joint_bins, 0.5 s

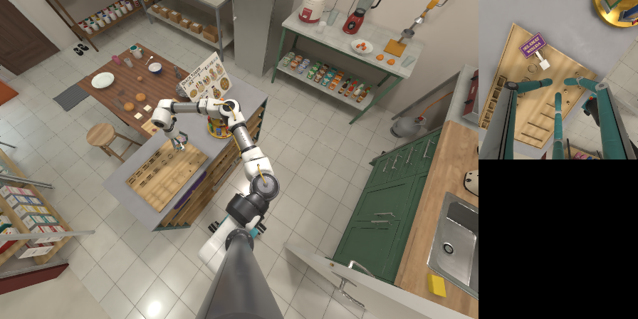R joints 89 34 -98 69 -89 83 30, 632 -175 158, 0 -2 -100, -100 -7 1, 29, tips 0 -21 200, 18 10 200, -18 10 200. Torso joints 479. Base. Head -50 68. Camera 17 -51 1119, 24 -28 -93, -76 -65 0

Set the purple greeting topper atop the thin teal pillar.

127 128 128 128 128 127 128 42 128 128 128 128 128 128 128 128 128 128 128 128 128 128 128
